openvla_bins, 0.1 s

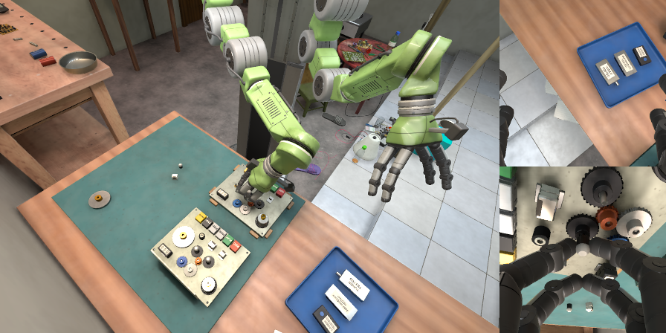R -14 67 718, -47 42 77, -30 75 -59, 8, tips 18 -12 147, 18 13 146, -18 6 145, -18 -8 145. L 336 43 499, 9 96 25, -97 14 -20, 126, tips 18 74 147, 18 -74 147, -18 -74 147, -18 74 147. Base. Camera 1518, 8 -60 -80

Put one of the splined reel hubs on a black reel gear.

128 129 129 128 128 128 0 128 128 128 128 128 128 128 128 128 128 128 128 128 128 128 128 128 128 255 128 128 128 128 128 128 128 128 128 128 128 128 128 128 128
